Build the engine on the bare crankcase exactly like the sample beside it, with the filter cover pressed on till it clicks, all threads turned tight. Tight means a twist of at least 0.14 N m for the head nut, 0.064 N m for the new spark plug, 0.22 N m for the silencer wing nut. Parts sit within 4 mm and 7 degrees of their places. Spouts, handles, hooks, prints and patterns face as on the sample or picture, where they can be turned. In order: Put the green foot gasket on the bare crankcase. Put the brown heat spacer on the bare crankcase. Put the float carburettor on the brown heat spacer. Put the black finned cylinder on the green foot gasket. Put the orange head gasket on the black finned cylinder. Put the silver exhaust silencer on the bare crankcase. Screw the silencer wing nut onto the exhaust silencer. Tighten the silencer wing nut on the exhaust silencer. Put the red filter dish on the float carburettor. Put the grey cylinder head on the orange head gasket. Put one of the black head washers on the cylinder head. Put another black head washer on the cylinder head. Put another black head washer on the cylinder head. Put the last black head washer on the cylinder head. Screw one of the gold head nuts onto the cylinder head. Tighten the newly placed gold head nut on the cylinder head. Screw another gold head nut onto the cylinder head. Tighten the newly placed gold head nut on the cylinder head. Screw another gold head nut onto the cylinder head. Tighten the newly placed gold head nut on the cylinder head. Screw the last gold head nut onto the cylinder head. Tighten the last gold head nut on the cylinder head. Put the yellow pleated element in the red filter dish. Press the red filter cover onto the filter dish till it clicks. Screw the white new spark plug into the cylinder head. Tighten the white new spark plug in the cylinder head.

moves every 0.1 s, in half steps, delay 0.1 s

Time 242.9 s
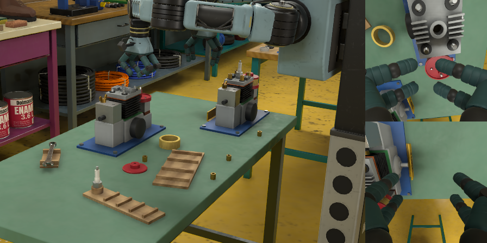C519 R519612749500600501411500545075t519455631i519546631m481546631r481455631e590555778 L468616691500600500420500560019t519518609i519482609m481482609r481518609e494553619

B500501506
B500502516
B501503528
B501504539
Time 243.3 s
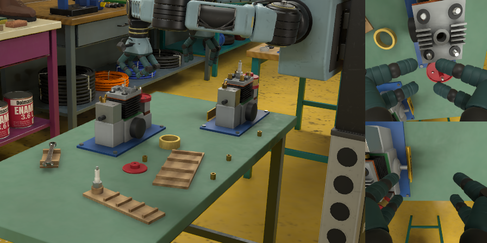C519 R515612745500600501409500541075t519455631i519546631m481546631r481455631e585555777 L467616685500600500417500556019t519518609i519482609m481482609r481518609e495553613

B501505550
B501505559
B502506566
B502507572
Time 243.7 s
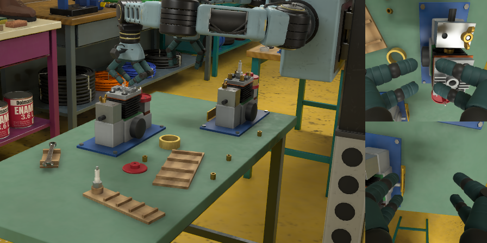C519 R502612730500600501404500528075t519455631i519546631m481546631r481455631e570555772 L463616663500600500410500544019t519518609i519482609m481482609r481518609e500553599

B502508576
B502508579
B502508580
B501508579
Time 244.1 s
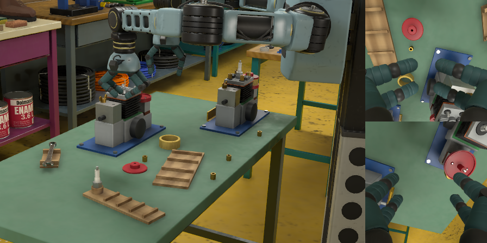C519 R487612701500600501400500505075t519455631i519546631m481546631r481455631e543555759 L463616627500600500403500523019t519518609i519482609m481482609r481518609e514553574

B501508575
B502507570
B502506564
B501505557
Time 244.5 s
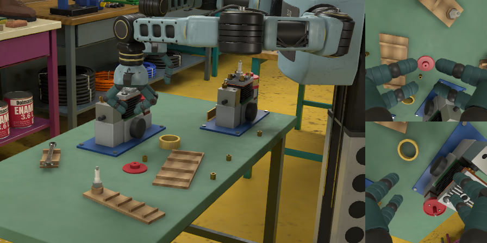C519 R478611671499600501401500484075t519455631i519546631m481546631r481455631e520555739 L472616594500600500400500501019t519518609i519482609m481482609r481518609e533553553

B501505547
B501504537
B501503525
B500501514
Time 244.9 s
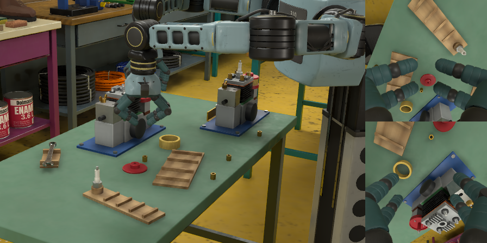C519 R477612652499600501404500471075t519455631i519546631m481546631r481455631e508555724 L480616575500600500401500488019t519518609i519482609m481482609r481518609e548553541

hold
hold
hold
hold
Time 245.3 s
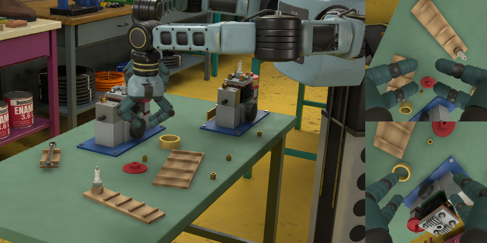C519 R477612651499600501405500469075t519455631i519546631m481546631r481455631e506555721 L481616573500600500401500486019t519518609i519482609m481482609r481518609e550553540

hold
R512504499t500506500i500494500m500494500r500506500
R526512501503500500500t500512500i500488500m500488500r500512500
R550524500507502502500t500512500i500488500m500488500r500512500
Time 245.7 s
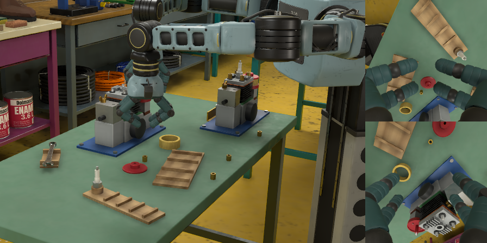C519 R477612651499600501405500469070t519457631i519543631m481544631r481457631e506555721 L481616573500600500401500486019t519518609i519482609m481482609r481518609e550553540

R573536498510502503500t500512500i500488500m500488500r500512500
R601550495512504503500t500512500i500488500m500488500r500512500
R621562495515504504500t500512500i500488500m500488500r500512500
R631568495518504504500t500507500i500488500m500488500r500511500e492520469
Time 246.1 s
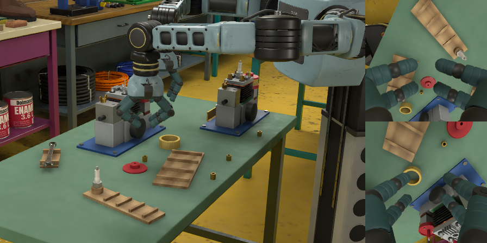C519 R490619650497600507404499471041t519473631i519529631m481530631r481471631e506557722 L481616573500600500401500486019t519518609i519482609m481482609r481518609e550553540

R635570497518504504500t500504499i500494499m500494499r500506499e491524457
R636570496518504504500t500503500i500496500m500496500r500504500e490530443
R636572496517504503500t500504499i500495498m500495498r500506498e492536432
R634574496517504503500t500508498i500488496m500488496r500512496
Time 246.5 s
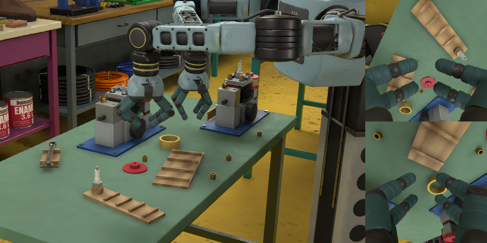C519 R512631649495598517404500473026t519479631i519521631m481521631r481479631e505561715 L481616573500600500401500486019t519518609i519482609m481482609r481518609e550553540

R626576496515504504500t500502500i500497500m500497500r500503500
R609578496512504503500t500505499i500492498m500492498r500508498
R588576497510502503500t500497501i500505502m500505502r500494502
R557562500506502501500t500497501i500505502m500505502
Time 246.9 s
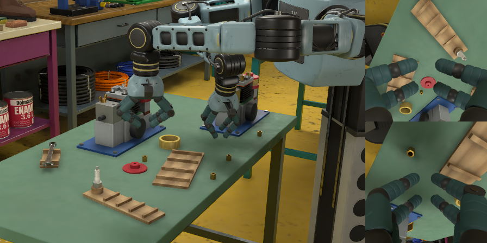C519 R532644648493596526403500475013t519484630i519514629m481514629r481487629e504569702 L481616573500600500401500486019t519518609i519482609m481482609r481518609e550553540

R533546501
R514526502r500497501
R504512502500500500500
R501504502
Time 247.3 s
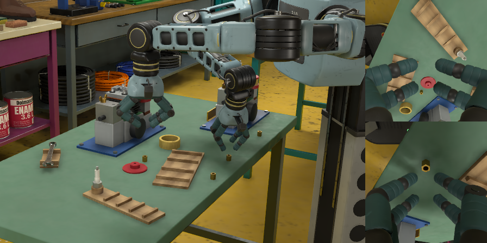C519 R537651648493596528403500476022t519481631i519519631m481519631r481481631e506576696 L481616573500600500401500486019t519518609i519482609m481482609r481518609e550553540

hold
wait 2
R501506502
R502514503500502500500
R502522503
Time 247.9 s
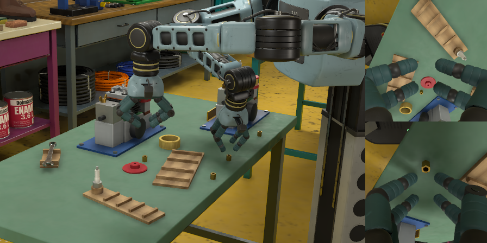C519 R537652648493596529403500476022t519481631i519519631m481519631r481481631e506576696 L481616573500600500401500486019t519518609i519482609m481482609r481518609e550553540

R501528502
R501526502
R501522502
hold
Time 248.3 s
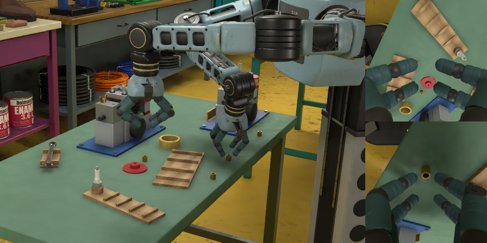C519 R537657648493596529403500477022t519481631i519519631m481519631r481481631e507579695 L481616573500600500401500486019t519518609i519482609m481482609r481518609e550553540

R501506502
hold
hold
hold
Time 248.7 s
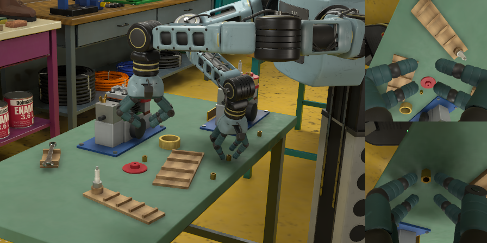C519 R537658648493596529403500477022t519481631i519519631m481519631r481481631e507579695 L481616573500600500401500486019t519518609i519482609m481482609r481518609e550553540

Rt500505500i500495500m500495500r500504500
hold
Ri500495500m500495500r500505500
Rt500505500i500495500m500495500r500505500
Ri500496500m500496500r500504500
Rt500502499i500497499m500497499r500502499
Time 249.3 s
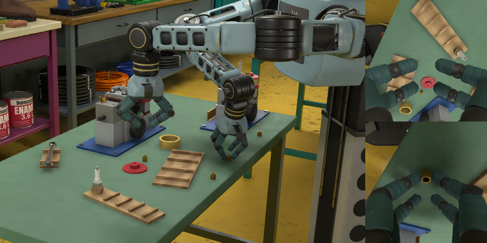C519 R537658648493596529403500477011t519487631i519514631m481514631r481486631e507579695 L481616573500600500401500486019t519518609i519482609m481482609r481518609e550553540

Rt500504498i500492497m500493497r500506498
Rt500507497i500487494m500489495r500510496
R503494500i500487494r500510496
R501484502t500508497i500487495m500492497r500508497
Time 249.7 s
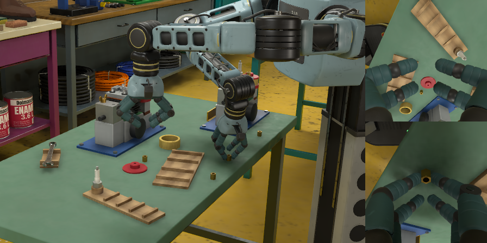C519 R537658648493596529403500477009t519487631i519512631m481508629r481491629e507579695 L481616573500600500401500486019t519518609i519482609m481482609r481518609e550553540

R494464502499492498500e492476509
R482442506496480495500e485454523
R458422514493458488500
R431410521491430482500
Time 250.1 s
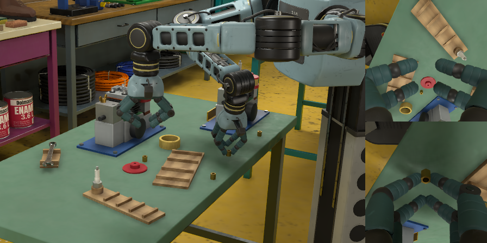C519 R536653648493596528404501473008t519488630i519512631m481505628r481493629e506576697 L481616573500600500401500486019t519518609i519482609m481482609r481518609e550553540

R407408529488406477500
R391412534485388476500
R382418535485380479500
R379424535483376483500
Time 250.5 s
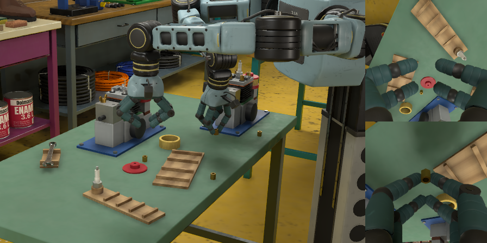C519 R520636653494599516434508425008t519488630i519512631m481505628r481493629e505560718 L481616573500600500401500486019t519518609i519482609m481482609r481518609e550553540

R379430535482374489500e535458601
R379434535482372493500e536466585
R379434535482372499500
R379432535481372504500
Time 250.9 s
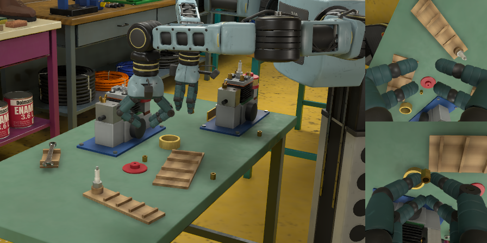C519 R500625658496600501501501400008t519488630i519512631m481505628r481493629e512554734 L481616573500600500401500486019t519518609i519482609m481482609r481518609e550553540

R380436536482372509500
R379438535480372513500
R381446533480374517500e511500519
R383454534479378523500e504500505
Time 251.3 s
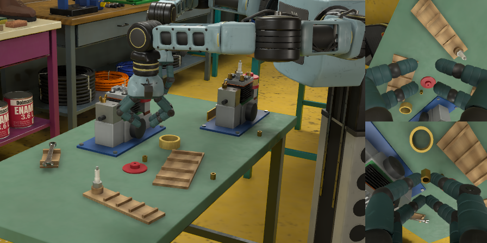C519 R479614664497599485568491427008t519488630i519512631m481505628r481493629e516554741 L481616573500600500401500486019t519518609i519482609m481482609r481518609e550553540

R395474530481390524500
R412496525483406525500
R436514518487432520500
R463528510494458512500
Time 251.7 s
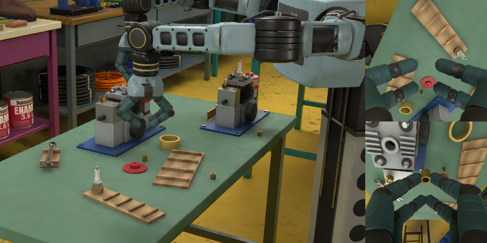C519 R463610669498596474597495475008t519488630i519512631m481505628r481493629e515555740 L481616573500600500401500486019t519518609i519482609m481482609r481518609e550554540

R486528505498480507500
hold
hold
hold
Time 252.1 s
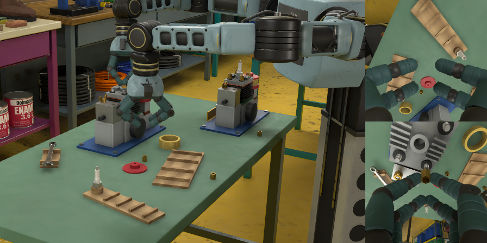C519 R458614670498595470600500493008t519488630i519512631m481505628r481493629e515557740 L481616573500600500401500486019t519518609i519482609m481482609r481518609e550554540

hold
R502500499
hold
R502502499
R504506499500498500500
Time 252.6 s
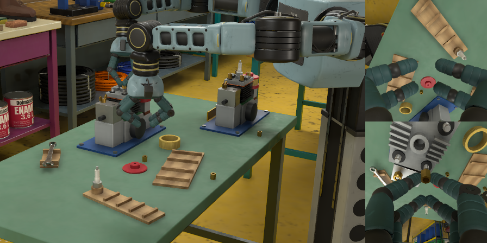C519 R458614670498595470600500493008t519488630i519512631m481505628r481493629e515557740 L481616573500600500401500486019t519518609i519482609m481482609r481518609e550554540

R504510499
R503512500
R503512500
R503510500
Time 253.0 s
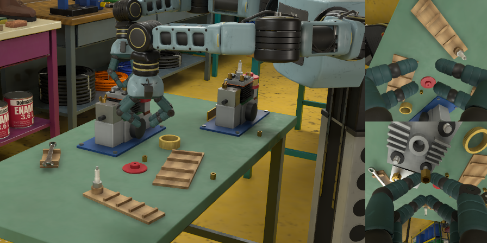C519 R458616670498595470600500494008t519488630i519512631m481505628r481493629e515558740 L481616573500600500401500486019t519518609i519482609m481482609r481518609e550554540

hold
hold
hold
hold
hold
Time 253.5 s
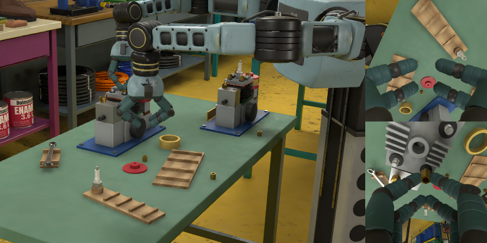C519 R458617670498595470600500494008t519488630i519512631m481505628r481493629e515559740 L481616573500600500401500486019t519518609i519482609m481482609r481518609e550554540

R496500501500548500500
R491500502500598500500e507484510
R486500505500634500500
R486500508498646501500
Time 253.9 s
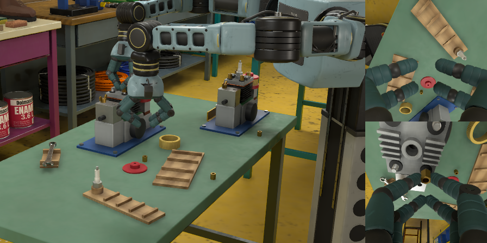C519 R457617670489596473593500463008t519488630i519512631m481505628r481493629e515558740 L481616573500600500401500486019t519518609i519482609m481482609r481518609e550554540

R488500511498650501500
R491500514498650501500
R495500516498650501500
R499500518498652501500e474488455
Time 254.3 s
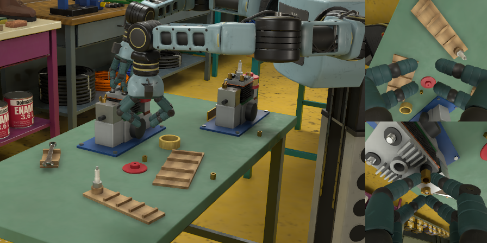C519 R454617672472596491533500406008t519488630i519512631m481505628r481493629e515555740 L481616573500600500401500486019t519518609i519482609m481482609r481518609e550554540

R501500519500652500500e472490449
R506500518500652500500e469492438
R510500517501652502500e472500439
R513500515501650502500e475506439
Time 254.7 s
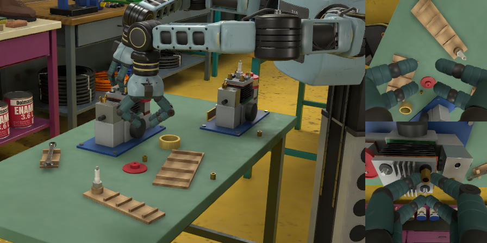C519 R455617676477596518439500420008t519488630i519512631m481505628r481493629e510554730 L481616573500600500401500486019t519518609i519482609m481482609r481518609e550553540

R516500511501650502500e478506439
R519500509500650500500
R521500505500652500500
R520500500500652500500
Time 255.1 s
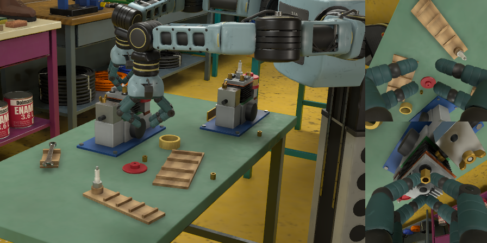C519 R458617678495596529401500484008t519487630i519512631m481505628r481493629e507554723 L481616573500600500401500486019t519518609i519482609m481482609r481518609e550553540

R520500497500650500500e490516470
R520500493500650500500e494514482
R517500490500650500500e497512492
R515500487500650500500e499512506
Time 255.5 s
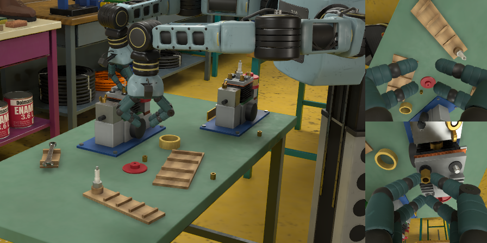C519 R461617677519596522425500566008t519487630i519512631m481505628r481493629e506557719 L481616573500600500401500486019t519518609i519482609m481482609r481518609e550553540

R511500484500650500500e503510518
R507500482500650500500
R503500483500650500500
R498500484499642498500
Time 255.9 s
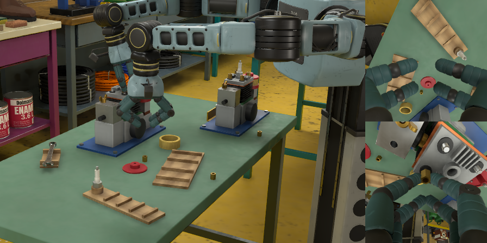C519 R463617674529596499501500600008t519488630i519512631m481505628r481493629e506559722 L481616573500600500401500486019t519518609i519482609m481482609r481518609e550553540

R497500490499602498500
R498500494499556498500
hold
hold
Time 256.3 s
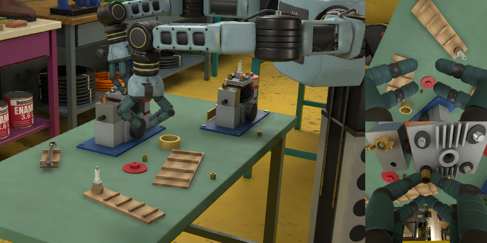C519 R462617672525596484554500584008t519488630i519512631m481505628r481493629e509560728 L481616573500600500401500486019t519518609i519482609m481482609r481518609e550553540

hold
hold
R503494500501494502500t500504499i500494498m500497499r500503499
R504488502501480502500t500501500i500501500m500499500r500499500
R505484506501440502500t500498500i500502500m500502500r500498500
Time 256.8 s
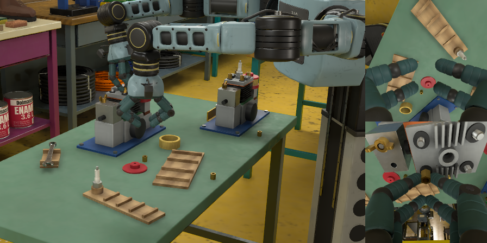C519 R462617672525596484554500584009t519487631i519512631m481506629r481493629e509560728 L481616573500600500401500486019t519518609i519482609m481482609r481518609e550553540

R508482511500398500500t500496500i500504500m500504500r500496500e485486459
R508486514500368500500e485482449
R505492516500356500500
R497496517500352500500i500502500m500506501r500496501
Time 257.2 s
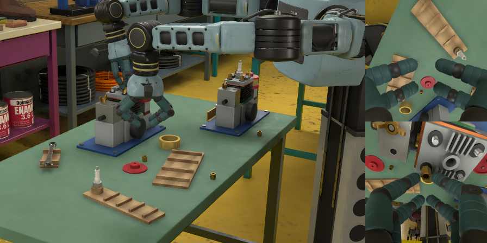C519 R463615674529596500500500600016t519483631i519516631m481509629r481489629e506558722 L481616573500600500401500486019t519518609i519482609m481482609r481518609e550553540

R493496518501350502500m500507502r500495502
R492498516501350502500r500495502
R490498513503350500500m500505501r500496501e500486497
R487498510502350499500m500503501e502482506
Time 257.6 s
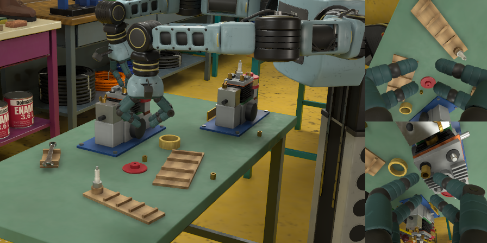C519 R461615677518596522424500564018t519483631i519517631m481515630r481485631e506556720 L481616573500600500401500486019t519518609i519482609m481482609r481518609e550553540

R484498505502350499500e507484520
R483500500500350500500e509486528
R483500497500350500500
R485498493500350500500
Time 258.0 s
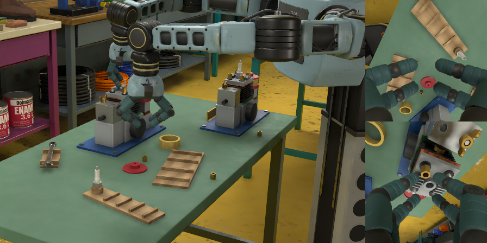C519 R457615678495596529401500483018t519483631i519517631m481517631r481483631e507554724 L481616573500600500401500486019t519518609i519482609m481482609r481518609e550553540

R488498491500350500500
R490498487500350500500e522500553
R494498485500350500500e524502552
R497498482501350502500e523500545
